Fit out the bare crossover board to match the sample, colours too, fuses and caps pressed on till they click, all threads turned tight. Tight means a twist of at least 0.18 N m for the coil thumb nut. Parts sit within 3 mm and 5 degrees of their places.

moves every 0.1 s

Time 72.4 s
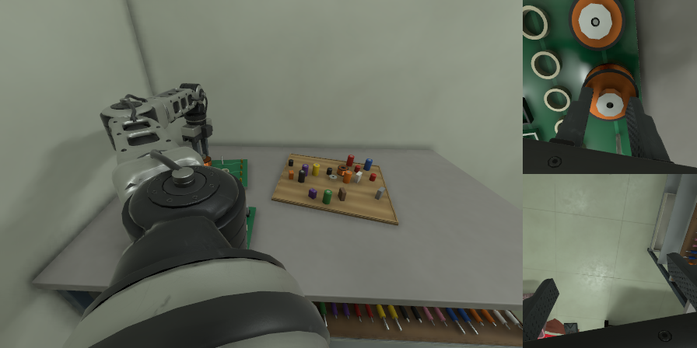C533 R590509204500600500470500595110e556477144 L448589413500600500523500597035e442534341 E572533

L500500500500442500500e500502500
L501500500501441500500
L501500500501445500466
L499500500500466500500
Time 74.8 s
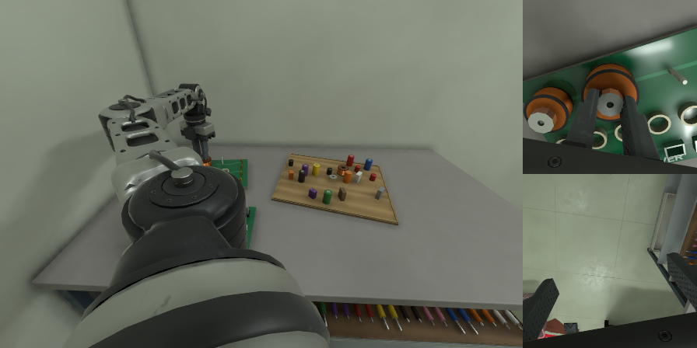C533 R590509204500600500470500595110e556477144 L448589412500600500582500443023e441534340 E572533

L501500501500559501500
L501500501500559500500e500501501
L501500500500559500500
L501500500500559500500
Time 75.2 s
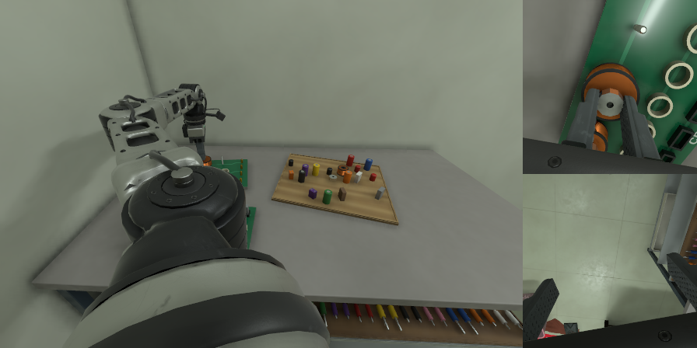C533 R590509204500600500470500595110e556477144 L448589412500600500508500400023e441534340 E572533

Re500499500 L501500500500560500500e501502501
L502500500500560500500
L502500500500559500500
L501500500499559500500
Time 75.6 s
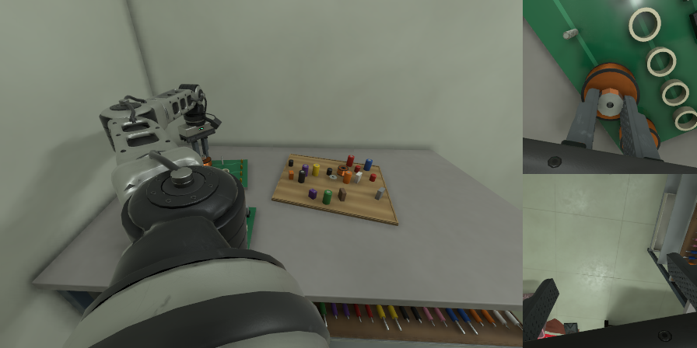C533 R590510204500600500470500595110e556477144 L448589413500600500427501431023e441534340 E572533

L501500499499559501500e500501501
L501500499500555501511
L501500499500535500500
hold
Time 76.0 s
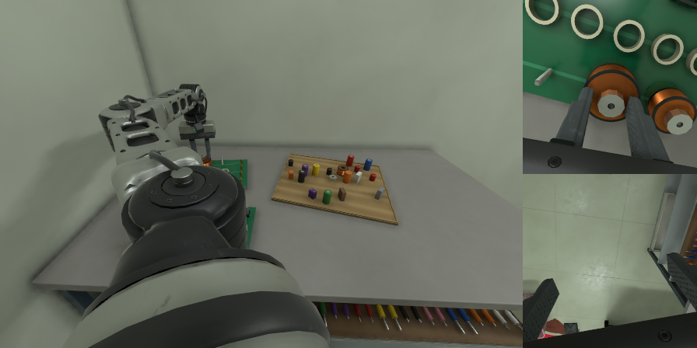C533 R590509204500600500470500595110e556477144 L448589413500600501401500489034e441534340 E572533

hold
L499500500499496500500
L500500500499476500500
L500500500500454500500e500501501
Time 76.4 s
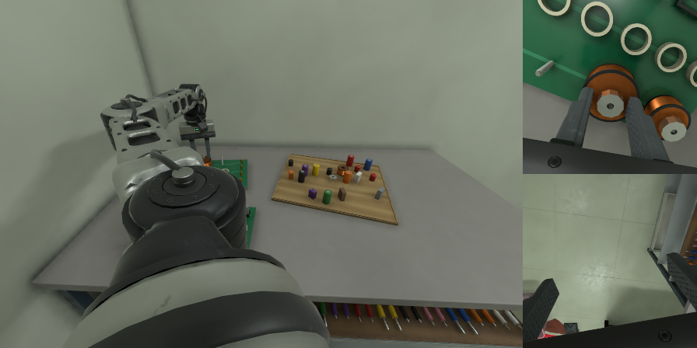C533 R590509204500600500470500595110e556477144 L448589413500600500407500464034e442533341 E572533

L500500500500443500500
L500500500500441500500e499501500
L500500500500442500500
L500500500500442500500e499501500
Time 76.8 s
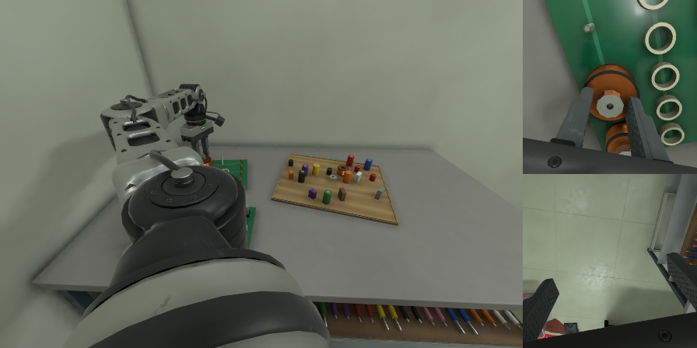C533 R590509204500600500470500595110e556477144 L448589413500600500467500405034e442534341 E572533

L500500500500441500500
L500500500501441500500
Re500499500 L500500500501442500500e499502499
L500500500500442500500
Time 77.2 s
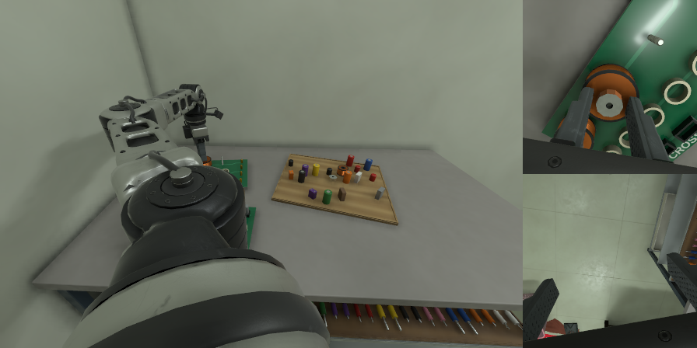C533 R590510204500600500470500595110e556477144 L448589413500600501552500415034e441534340 E572533

L500500500500441500500
L500500500500441500500e499500500
L500500500500442500500
L500500500500442500500
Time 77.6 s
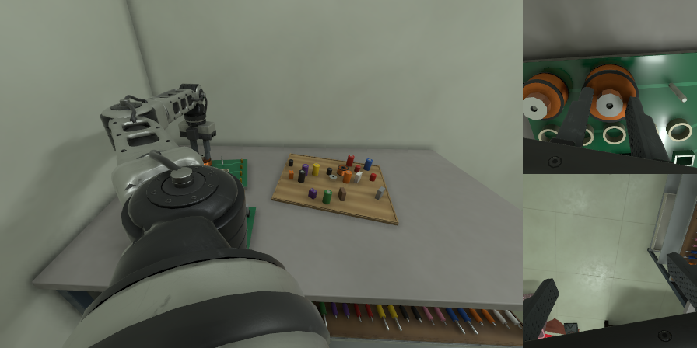C533 R590509204500600500470500595110e556477144 L448589413500600500599500486034e442534341 E572533

Re500499500 L500500500501442500500e499502500
L500500500501442500500
L500500500500441500500
L500500500500441500500e500500501
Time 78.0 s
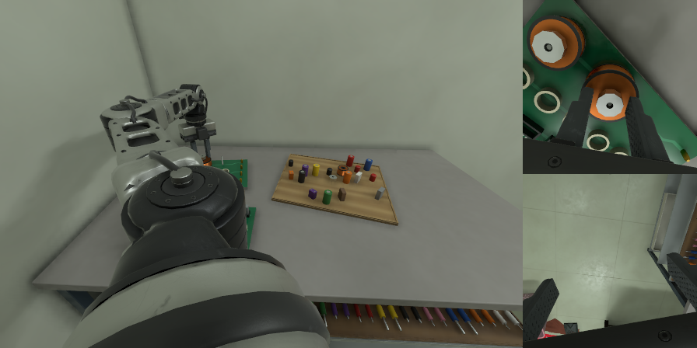C533 R590510204500600500470500595110e556477144 L448589413499600500573500568034e442534341 E572533

L500500500500442500500
L500500500500442499500
L500500500500442500500e499501500
L500500500500442500500
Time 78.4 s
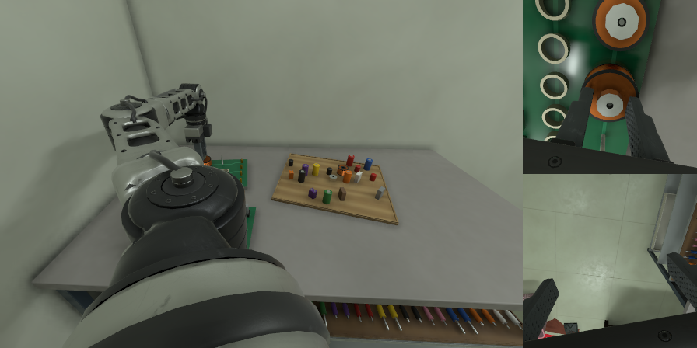C533 R590509204500600500470500595110e556477144 L448589413500600500495500600034e442534341 E572533

L501500500500441500500
Re500499500 L500500500500441500500e500502500
L500500500501442500500
L500500500500446500466
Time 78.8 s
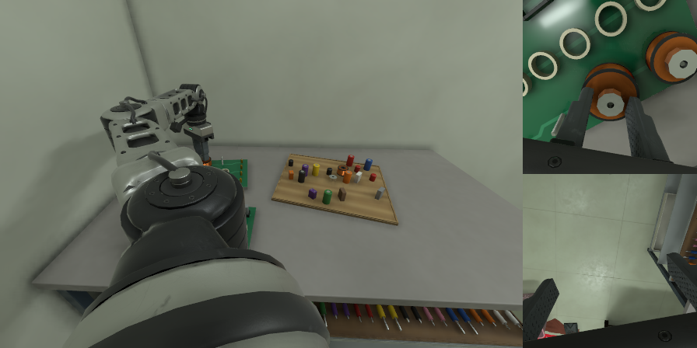C533 R590509204500600500470500595110e556477144 L448589413500600500420500560034e442534340 E572533

L500500500500466500500
L500500500500488500500
hold
hold
hold
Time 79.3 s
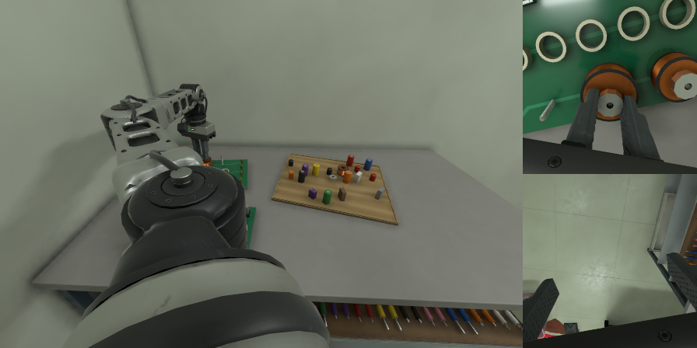C533 R590509204500600500470500595110e556477144 L448589413500600500410500543023e442534341 E572533

Re500499500 L500500500500524500500e499503500
L500500500500549500500
L500500500500558500500
L500500500500558500500
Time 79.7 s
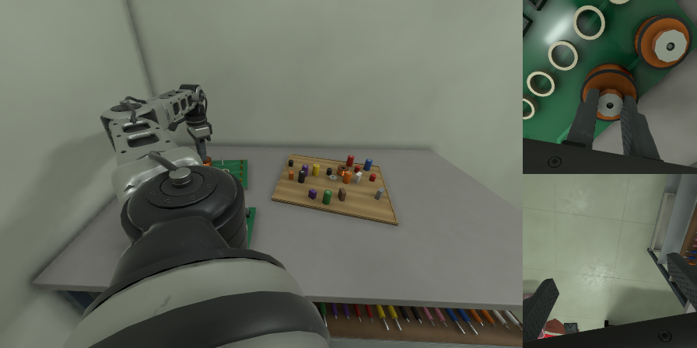C533 R590510204500600500470500595110e556477144 L448589413500600500457500590023e442534341 E572533

Re500499500 L500500500500558500500e500502500
L500500500500558500500
L500500500500559501500
L500500500500559501500e500499499
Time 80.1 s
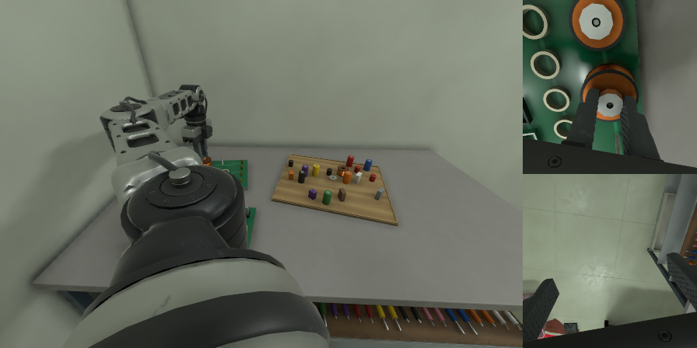C533 R590510204500600500470500595110e556477144 L448590413500600500543500590023e441534340 E572533

L500500500500558500500
L500500500499558500500e502501500
L500500500500559500500
L500500500500559500500
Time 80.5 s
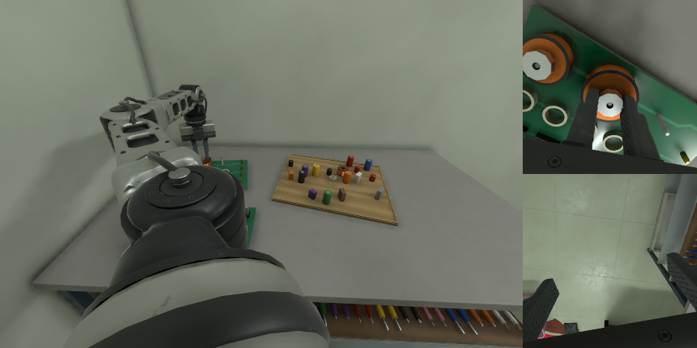C533 R590510204500600500470500595110e556477144 L448590412500600500594500535023e441534340 E572533

L500500500500558501500e500500500
L501500500500558501500
L501500500500559500500
Re500499500 L501500500500559500500e501502500
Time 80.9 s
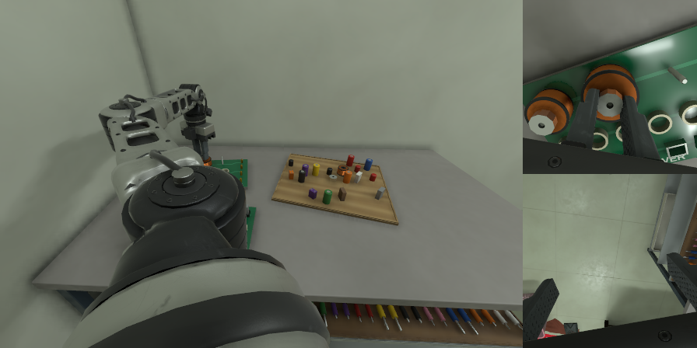C533 R590509204500600500470500595110e556476144 L448589412500600500581500441023e441533340 E572533

L501501500500558500500
L501501500500558500500
L501501500500559501500
Re500499500 L501501500500559501500e501502500
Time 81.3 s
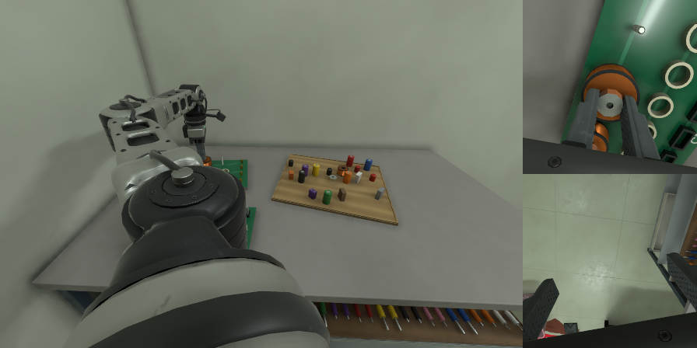C533 R590510204500600500470500595110e556476144 L448589413500600501506501400023e441534340 E572533

Re503501499 L501501500499559500500
L501501500499558500500
L501501500499558500500
L501501500499559500500e500500500
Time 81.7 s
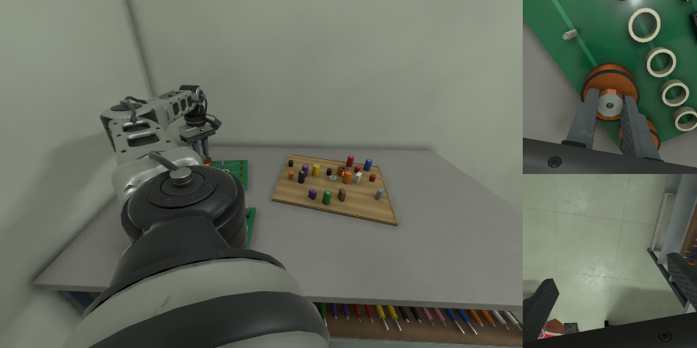C533 R590510204500600500470500595110e556477144 L448590413500600500427500432023e442534341 E572533

L501501500500559500500
L501501500500554500500
L501501500499534500500
hold
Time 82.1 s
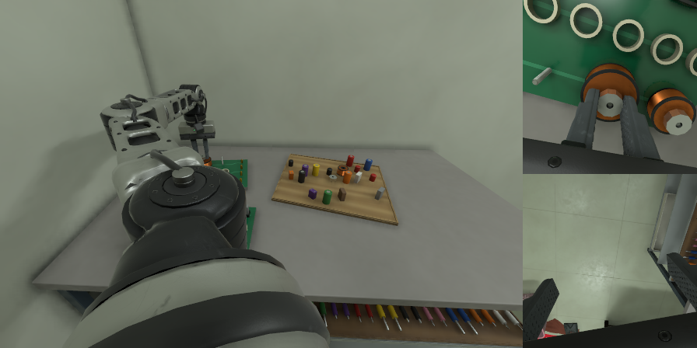C533 R590510204500600500470500595110e556477144 L448589413500600500401500486023e442533341 E572533

L501501500500502500500
hold
hold
L501501500500500500511
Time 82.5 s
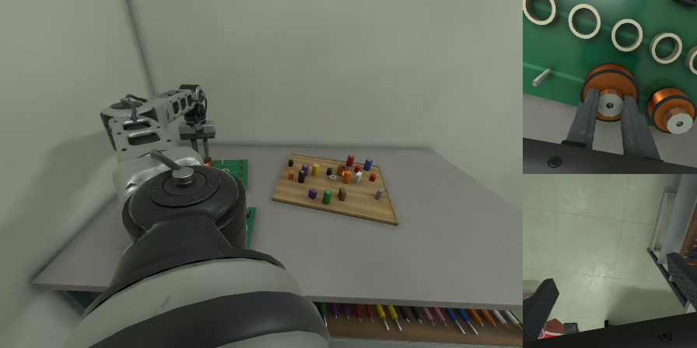C533 R590510204500600500470500595110e556477144 L448589413500600500401500489023e442533341 E572533

hold
hold
hold
L499499500500495500500e499503500
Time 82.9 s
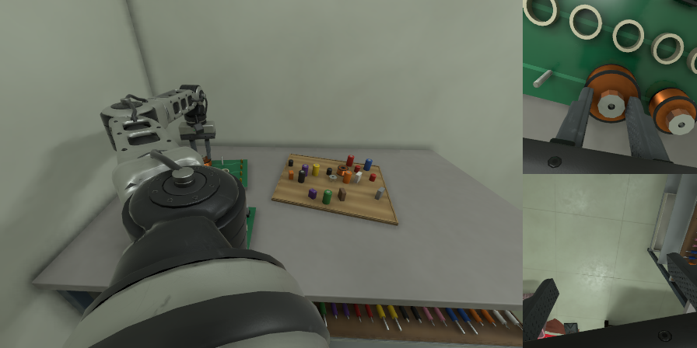C533 R590510204500600500470500595110e556477144 L448590413500600500401500488034e442533341 E572533

L499499500500476500500e499503500
L499500500500456500500
L500500500500446500500
L500500500500444500500e499501500
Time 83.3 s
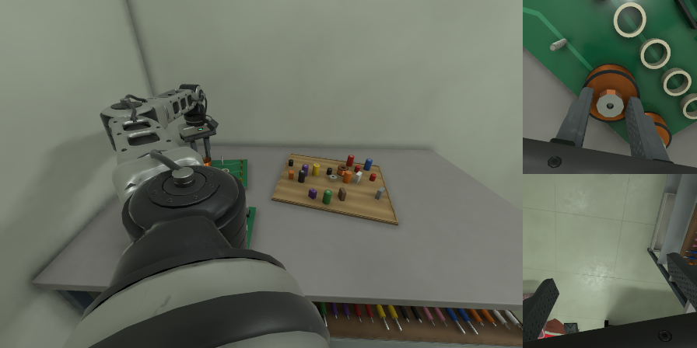C533 R590509204500600500470500595110e556477144 L448589413500600500429500430034e442533341 E572533

L500500500500444500500
L500500500500444500500
L500500500500444500500e499501500
L500500500501444500500
